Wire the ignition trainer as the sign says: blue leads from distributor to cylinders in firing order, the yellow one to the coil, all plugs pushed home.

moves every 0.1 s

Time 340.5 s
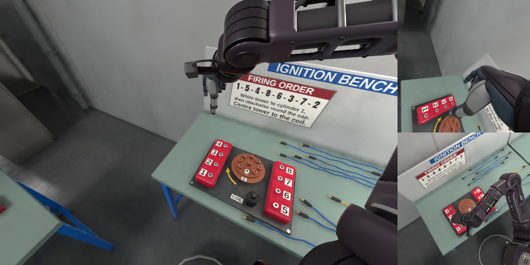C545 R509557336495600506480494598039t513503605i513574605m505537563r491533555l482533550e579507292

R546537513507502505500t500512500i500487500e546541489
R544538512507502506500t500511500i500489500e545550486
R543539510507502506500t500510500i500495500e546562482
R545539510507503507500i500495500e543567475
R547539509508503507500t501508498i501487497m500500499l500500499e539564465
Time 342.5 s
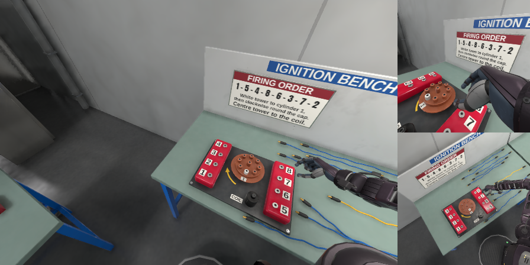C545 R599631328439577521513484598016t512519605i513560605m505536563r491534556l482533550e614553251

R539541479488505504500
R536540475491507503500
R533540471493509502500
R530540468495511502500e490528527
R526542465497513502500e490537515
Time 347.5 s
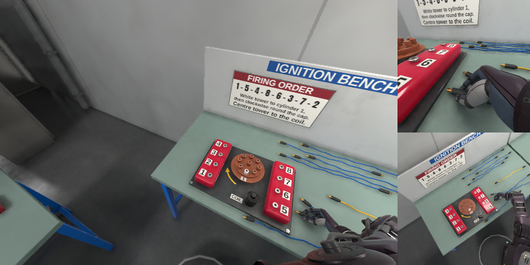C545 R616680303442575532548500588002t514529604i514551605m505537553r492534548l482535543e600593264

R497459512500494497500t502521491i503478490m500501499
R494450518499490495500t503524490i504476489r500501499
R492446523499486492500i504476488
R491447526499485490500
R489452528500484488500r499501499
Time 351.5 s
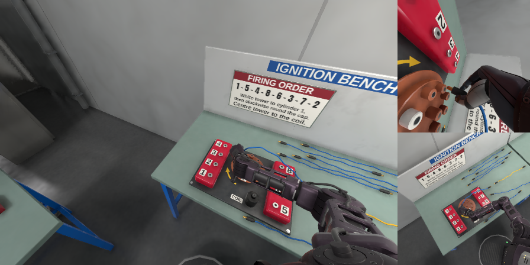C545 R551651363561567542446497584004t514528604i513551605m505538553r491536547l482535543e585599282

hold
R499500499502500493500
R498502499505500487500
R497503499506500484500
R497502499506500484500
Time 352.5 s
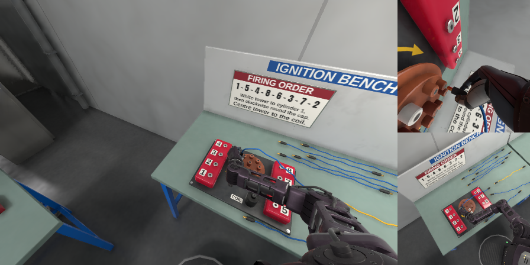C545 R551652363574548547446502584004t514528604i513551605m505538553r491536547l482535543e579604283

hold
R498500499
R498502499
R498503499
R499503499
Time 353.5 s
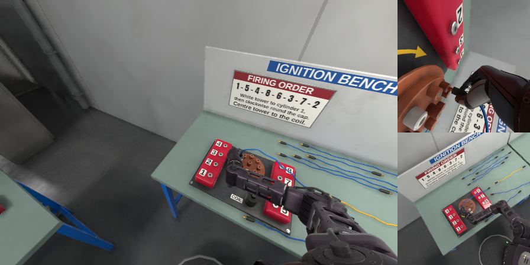C545 R551654363574548547446502584004t513528604i513551605m505538553r491536547l482535543e578605283

hold
hold
R500503499t501514496i502485495
R500507498t502515495
R501509498t502518494i503481493
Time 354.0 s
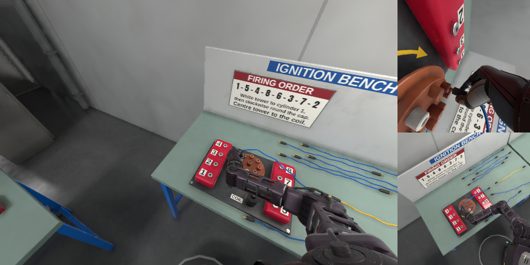C545 R551655363574548547446502584003t512528604i513551605m505538553r491536547l482535543e578605283

R502510498t503521491i504478490
R503511498t505524490i505475488
R502511498t505526488i506472486e499500500
R502511497t506529486i507469483
R501510498t507530485i507468482
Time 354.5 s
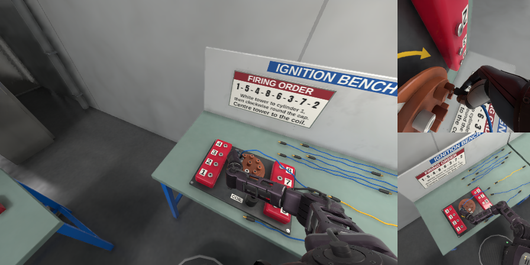C545 R552657363574548547446501584002t510530604i513552605m505538553r491536547l482535543e578606283

R500506500t507530484
R499502501t507530484
R499501501
hold
hold
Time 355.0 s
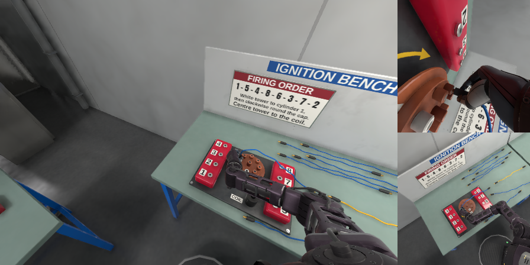C545 R551657363574548547446501584002t510530604i513551605m505538553r491536547l482535543e577606283

hold
R499501500t503516494i503483493
R499500499t499500500i500499500
Rt500498500i500502500
Rt500498500i500502500
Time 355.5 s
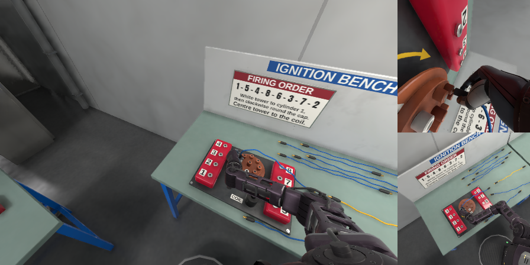C545 R551657362574548547446502584006t509527604i513554606m505538553r491536547l482535543e577606283

R500494500499501503500
R501488501498501506500
R502484502497501508500
R501485501497501508500
R500490500498500505500
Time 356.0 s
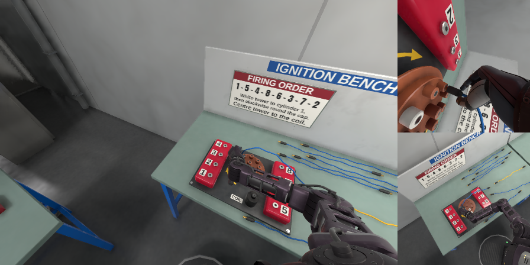C545 R551652363569558543447500585007t509526604i513554606m505538553r491536547l482535543e581603283

R499495500499500502500t501499500m500500502r500500501l500500501
Rt502499500m500499506r500498505l501498504
Rm500499504r500499504l500499503
Rt502499501i500499500m500499505r500499506l501498503
R500500499m500500504l501499503
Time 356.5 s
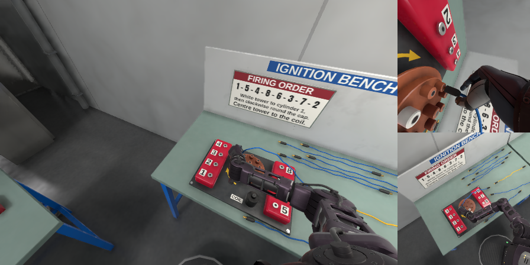C545 R551651363569558543447500585007t512525604i513554606m505536559r491534553l482533547e582602283

R501499498m500500504r500499504
Rt501506500i501494500m500500503l500500503
R500500499
R500502499t500506500i500494500
R500504499t500505500i500498500
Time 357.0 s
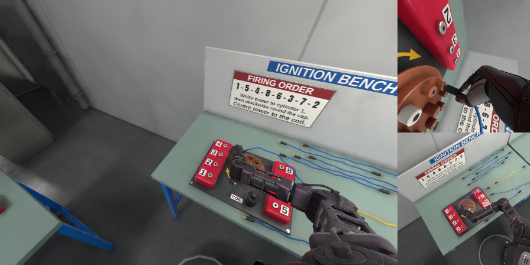C545 R552651363569558543447500585001t512529605i513550606m505536562r491533555l482533550e582602283

R499504499500500499500t501505498i501494498
R498504499500500497500t502509496i502488495m500500498r500501498l501500498
R498504499501500496500t503514494i503482493m500500497r500500497
R498503499t504515494
Rt503515495m500500497r500500498l501500498
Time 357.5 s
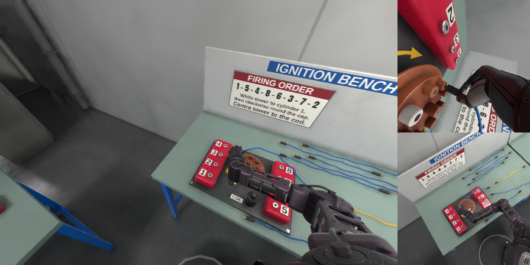C545 R552652363571555544447500585000t511530604i513549606m506537560r491533553l482533548e581603283

Rr500500498
Rm500500497r500500498l500500498
R499503499499500499500t503519493i504480492r500500498l500500498
R497506499498500496500t505528486i506471484m500500497r500500498
R496509498498500492500t506532483i507468481r500500498l500501498
R498514497i507467480m500500498r500501498
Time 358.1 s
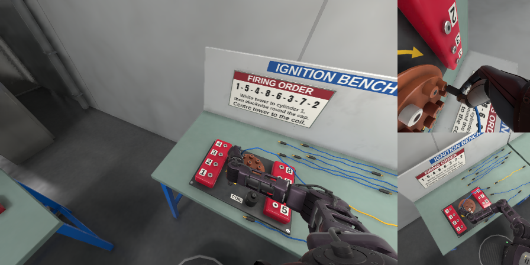C545 R551652363574552544447503585000t511531604i513548606m506537555r492533550l482533545e579604284

R501518496498500497500m500501498
R503518496t507532483r500501499l500501499
R502515497
R501511498
R500507499m500500499r500501499
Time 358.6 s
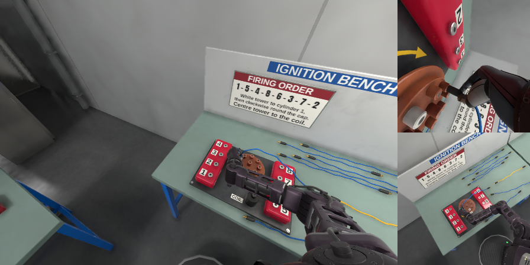C545 R551654364575549544447504585000t509532604i513549606m506538553r492534548l482534543e578605285

R500503500t506523489i505475487m500500501r500500501l500500501
R499501500t504506497i502492496m500499505r500499503l500500503
R499501500t503493500i500506499m500500506r500499507l501499506
R499501500t502491501i499508500m500500504
Rt502491501i499508500
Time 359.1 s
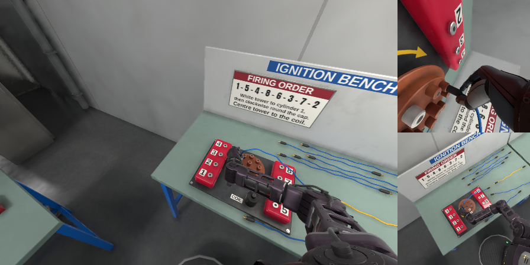C545 R551654363575550543448506585006t512526604i513553605m506537559r492534554l482533549e578604284

Rt501495500m500500502
Rt500499500i500501500r500500501l500499501
Rt500501500i500499500
R499498497t500498500i500502500m499500501
R500491485501502504500
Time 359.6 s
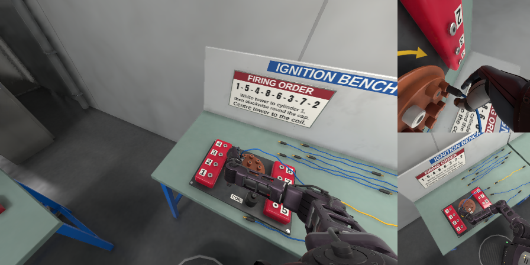C546 R551653362575551543448506585014t513521604i513558605m505537561r492534556l482532550e578604284

R504484472501505509500m500500501e522491488
R515481463501509514500
R528483461501511516500
R537486461501513517500m500499501
R541487464500514516500
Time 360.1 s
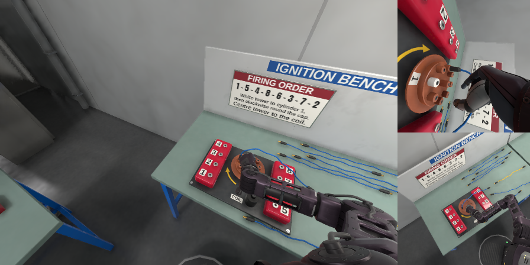C545 R562646344566568532462493592016t513519604i513559605m505537562r492534556l482532550e593597274

R544487468499515515500
R547487471499516513500
R550488475499517512500
R553489479499518511500
R556493485499519509500
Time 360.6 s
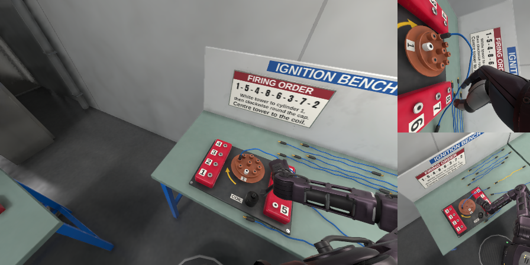C545 R586641331556582514491489599016t513519604i513559605m505536562r492534556l482532550e608575266

R558498489500520508500
R560503493501520507500
R559507494500520506500
R559512493498520506500
R556516491497519507500
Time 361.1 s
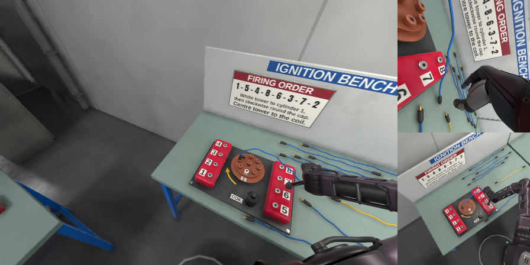C545 R615645327547588495525492596016t513519604i513559605m505536562r492534556l482532550e611559266

R551520490496518507500
R544523490495516506500
R531524492496511504500
R518522495498507502500
R507514497499503501500
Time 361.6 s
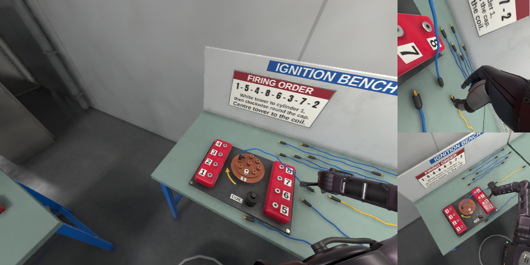C545 R631655323538591482544500590016t513519604i513559605m505536562r492534556l482532550e611564265

hold
hold
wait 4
R498499501
hold
hold
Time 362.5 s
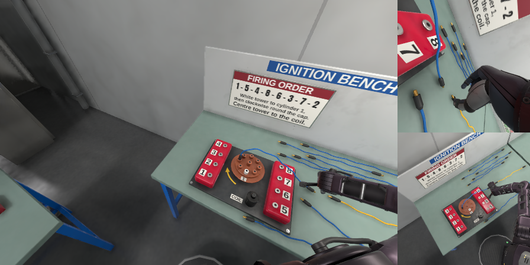C545 R632656323538591481545500589016t513519604i513559605m505536562r492534556l482532550e611566265

hold
R501512507
R503525515499500499500t501507499i501494499m500500499r500500499l500500499e489537504
R505537520499499498500t500501500i500500501m499500500r499500500e481550509
R505541522499499497500t501509498i501492498m500500499r500500499
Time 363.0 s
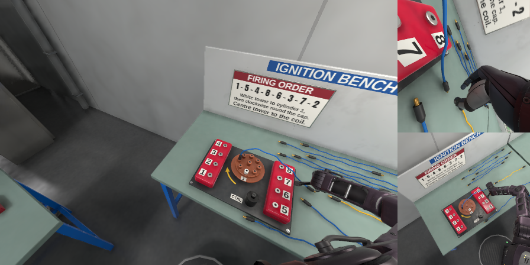C545 R633666329539590480545501590011t513523604i513557605m505536562r491534555l482532550e607577266

R504538518t499498500i499501500m500500501r500500501l500500501
R502531512500499498500t499497501
R502522506i499504501
R501515502
R500507500
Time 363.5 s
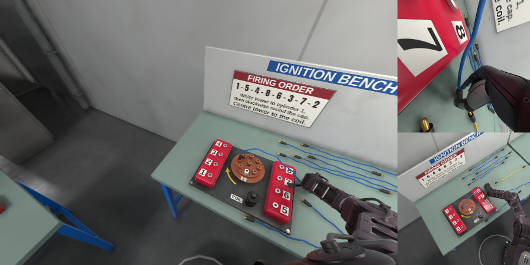C545 R635679333541589480544500590014t512520605i513558605m505536563r492534556l482532551e596593272

R499503500
hold
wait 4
R499498499
hold
hold
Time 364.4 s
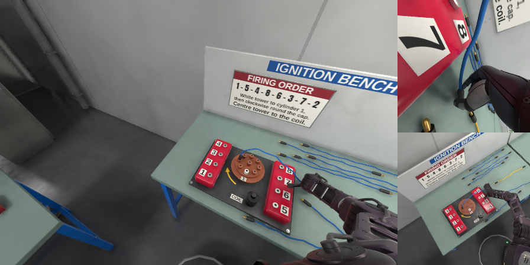C545 R635679333541589480544500590014t512520605i513558605m505536563r492534556l482532551e595594272

R499499499
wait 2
Rt500507500i500495500
hold
Rt500506500i500495500
Rt500506500i500495500
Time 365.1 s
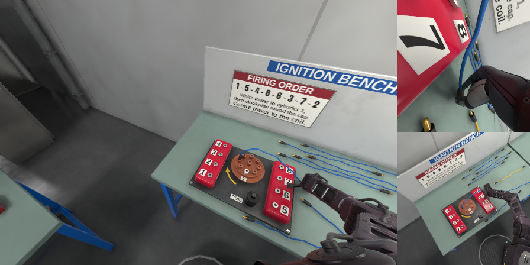C545 R635679333541589480544500590006t512526605i513554605m505536563r492534556l482532551e596594272

Rt500505500i500495500
Rt501506498i501494498m500500499r500500499l500500499
Rt502515494i503485494m500500498r500500498l501500498
Rt503523489i504477489m500500497r500500497
Rt503525489i504477489l501500498
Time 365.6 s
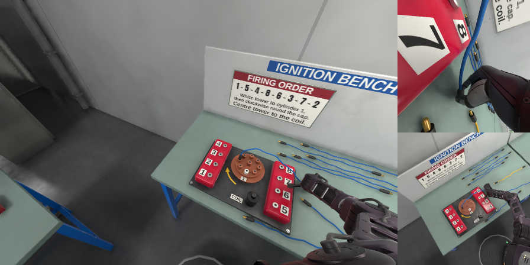C545 R635679333541589480544500590002t512529604i514551605m505536561r492534554l482532549e596594272

Ri503476489m500500497r500500498l501500498
Rm500500497r500500498l501500498
Rt505524490r500500498l500500498
Rm500500497r500500498l500500498
hold
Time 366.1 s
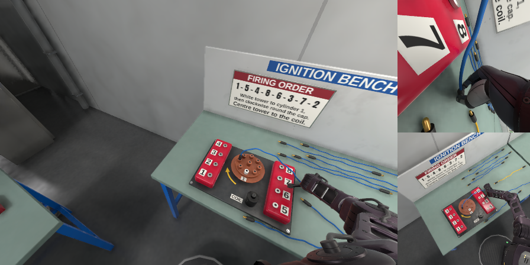C545 R635679333541589480544500590002t511529604i514551605m505537557r492533551l483533546e596594272

Rm500500497r500500498l500500498
hold
hold
Rt503513496i501487496
Rt500499500i500499500m500500501r500500501l500500501
Rt500498500i500502500
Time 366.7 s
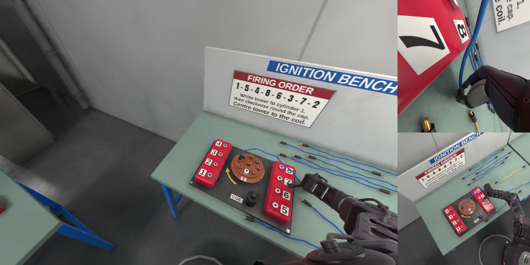C545 R635679333541589480544500590002t512529604i514552606m505537554r492533549l482533544e596594272

Rt500496500i501504500
Rt500494500i500506500m500500502r500500501l500500501
Rt501494500i499505500m500500505r500500502l500500502
Rt501496500i499502500m500500505l500500503
Rt501499500m500500505r500500502
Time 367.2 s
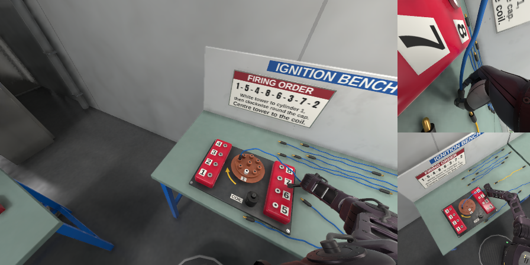C545 R635679333541589480544500590013t512521604i513558606m505536559r492533552l482532547e596594272

R499499499i499499500m500500502r500500502l500501502
Rm500500502l501500501
Rr500500502l500500502
Rl500500501
Rl500500501
Rr500501501
hold
Rt500505500i500493500
hold
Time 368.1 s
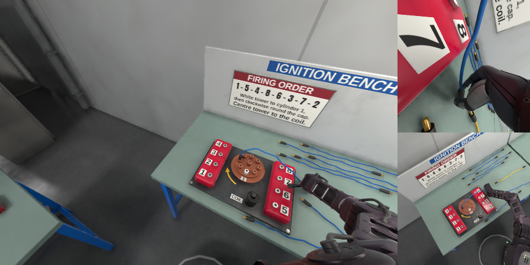C545 R635679333541589480544500590009t512523605i512555606m505536562r492534556l482533550e596594272

R499498500t500505500i501493500
Rt500505500i501493500
Rt501504499i501494498
Rt501513496i502485494m500500498r500500498l500500498
Rt502522491i504478489m500500497l501500498
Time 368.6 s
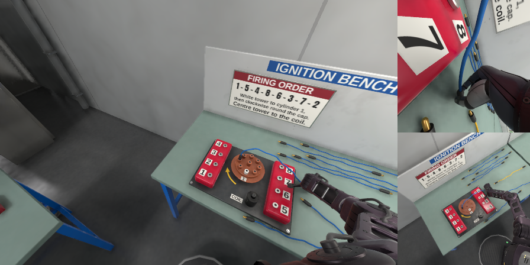C545 R635679333541589480544500590004t513526605i513549605m505536561r492534555l482533549e596594272

Rt503525489i505476488r500500497
Rt503526489m500500497l501500498
Rr500500498
Ri505476488m500500497r500500498l500500498
Rr500500498l500500498
hold
Rm500500498r500500498l500500498
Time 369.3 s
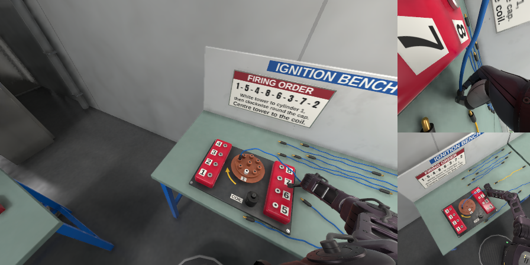C545 R635679333541589480544500590003t512527604i513549605m506537556r492534550l482533545e596594272

R498492500500501501500
R496480501499502502500m500500498r499500498l500501499
R490466503498504506500
R482455506496507511500
R475450508496509515500m500501499r500501499l500501499
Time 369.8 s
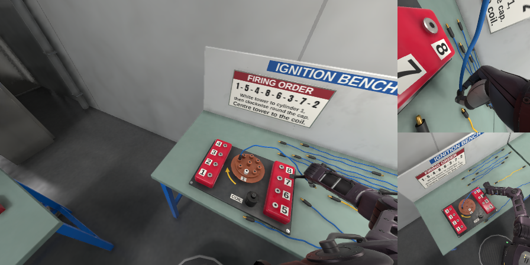C545 R631668334533591476548505587003t512527604i513549605m506537554r491534548l482534544e602585271

R470450510496511517500
R467455509496511517500
R465458510497512518500
R463461510499512518500
R460463510501513518500t504525489m500500499r500501499l500501500
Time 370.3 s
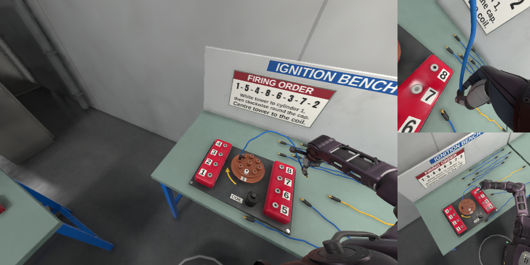C545 R613645339497595469560526575004t512527604i513549605m506538553r492535548l482534543e607572272

R456467510503513517500
R454470510504514516500
R451474511506513515500
R449479511509513513500
R447483512510513512500
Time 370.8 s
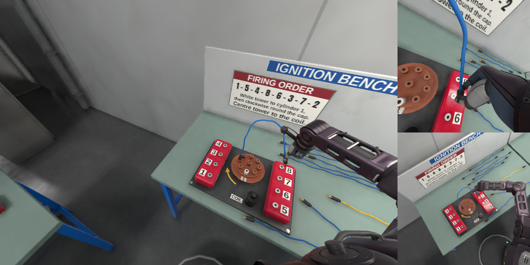C545 R589632345468593483568535564003t513527604i513549605m506538552r492536547l482535543e607569273

R446486513511514512500e496507505
R445489516512513512500
R444492518513512511500
R444495521512512510500e484525514
R445498524512512509500e479525519
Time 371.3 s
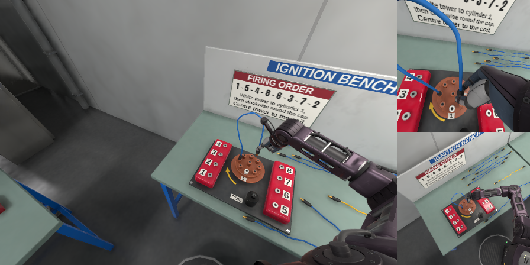C545 R562628355451586510575536556003t513527604i513549605m506538552r492536547l482535543e602577278

R447502528512512507500e473528523
R449508531513512505500e468528526
R455515534512513501500e461530527
R463522538512515497500e454530527
R472529538510516493500
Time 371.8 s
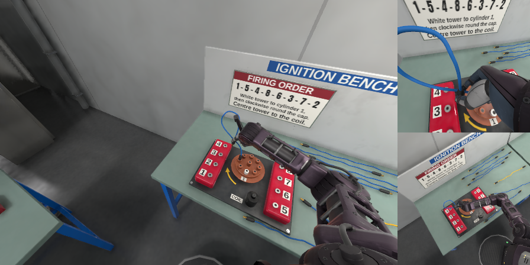C545 R541634372454580537585528544003t513527604i513549605m506538552r492536547l482535543e585591290

R480534538509516490500
R488537534507516488500
R494539532506515487500
R498537525505513488500
R501532516503509491500
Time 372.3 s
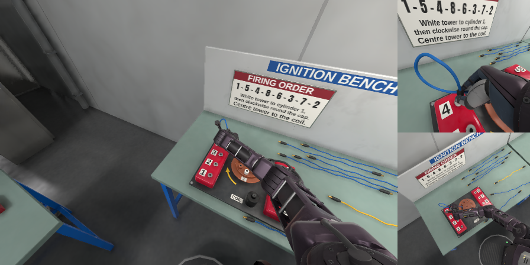C546 R537652388479582554597508525003t513527604i513549605m506538552r492536547l482535543e558600300

R502523507502505495500
hold
hold
R500501498
hold
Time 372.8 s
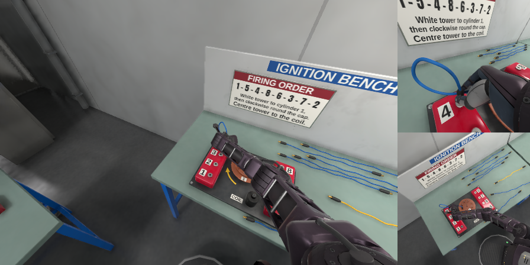C545 R538656390483581555597505522003t513527604i513549605m506538552r492536547l482535543e551601302

hold
hold
R500502499506500500500
R501504499511500500500
R500505498509500500500
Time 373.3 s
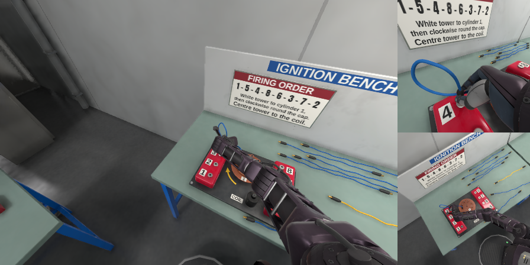C546 R538657390483577562597503522003t513527604i513549605m506538552r492536547l482535543e551603300

R499504499
R499503499
R499502499
R499502499
R500503499
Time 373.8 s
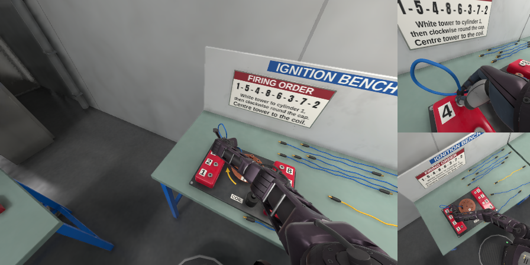C546 R538659390483576563597503522003t513527604i513549605m506538552r492536547l482535543e551604300

hold
hold
hold
R499503499t503531485i506470483r500501500
R499506499t504532484i507468482
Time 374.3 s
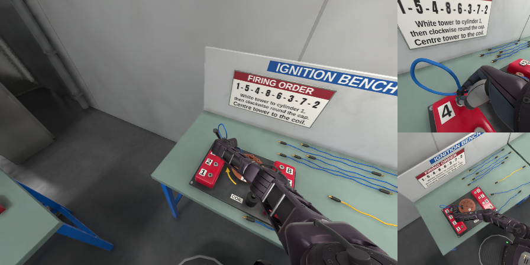C545 R538660390483576563597503522003t513527604i514549605m506538552r492536547l482535543e550604300

R499508499i507468481
R499509499t504532484
R499509500
hold
hold
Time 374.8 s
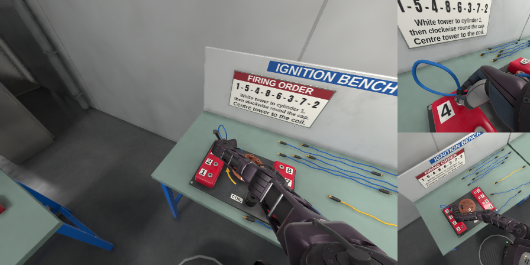C545 R538661390483575564597503522003t514527604i513549605m506538552r492536547l482535543e549604301

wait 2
R499503499t502530486i506470484m500500501
R500501499t501518493i503483492m500500502r500500502l501498502
Rt499503499i500499499m500499506r500497505l501498505
R500500499501500500500t499498500i499504500m499499508r500498507l501498506
R498493499505498500500i499504500r500498506l500499504
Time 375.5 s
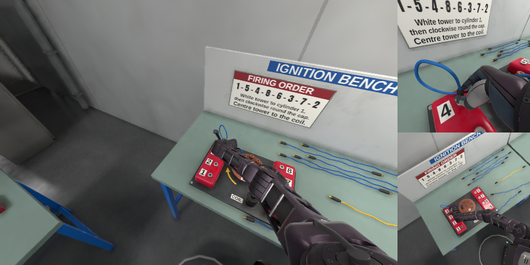C545 R538661390483575563597503523005t514526604i513551605m506536558r492534552l482533547e549604300

R498486500508497499500i499503500m500500504r500500505l500500503
R498487500506497499500r500500504
hold
R499498499i500499500m500500501r499500501
R499499499501500500500
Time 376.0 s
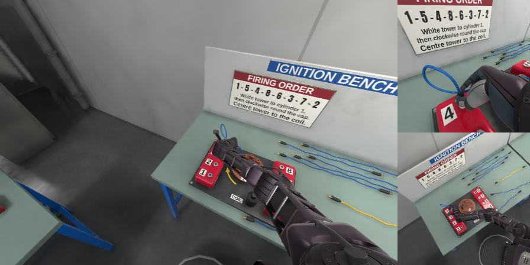C546 R537657390482571568597500526007t513525604i513554606m506536562r492534557l482533550e553605298

hold
hold
Rr500500499
R499498500
R499496500
R499497501t500504500i501494500r501500499
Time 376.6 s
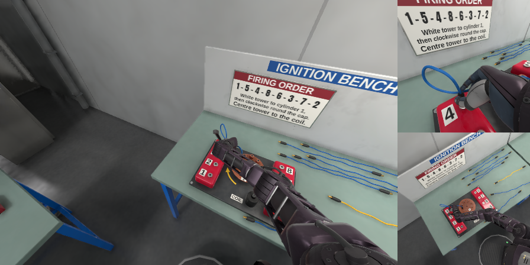C546 R537656390482571568597500526007t513525604i513553606m505536562r491533557l482533550e553605298

R500499500
R499502499t500504500i501494500
R499503499t500504500i501494499
R499503498502500500500t499500500i500498499
R499503496505500500500t500506498i501492497m500500499r500501499l500500499
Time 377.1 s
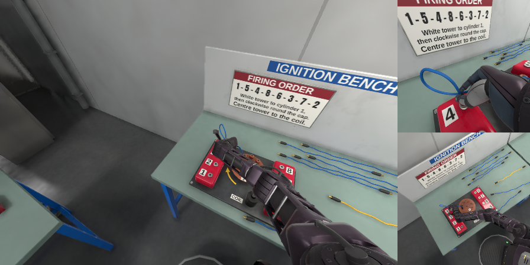C545 R537657391482570569597500526001t513528605i514548606m505536562r492533556l482533550e552605298

R499503495506500500500t500512496i502486495m500500497r500500497l500500498
Rt501516495i503484494
Rm500500497r500500497l501500498
Rm500500497l501500498
Rr500500498
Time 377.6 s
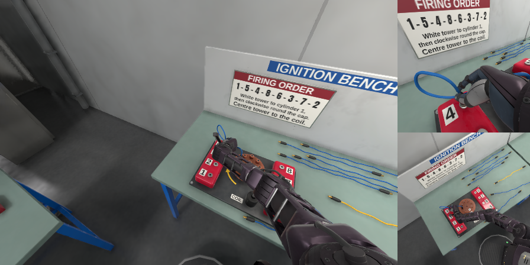C545 R537657390481566573597499526000t516530604i522543605m505536558r492534552l483533547e553606297

Rm500500497r500500498l500500498
Rr500500498l500500498
Rm500500497r500500498
Rr499500498l500500498
Rr499501498
R501502499501500501500t499520492i495483492m500501499l500501499
R502504498503500504500t501529485i497474485
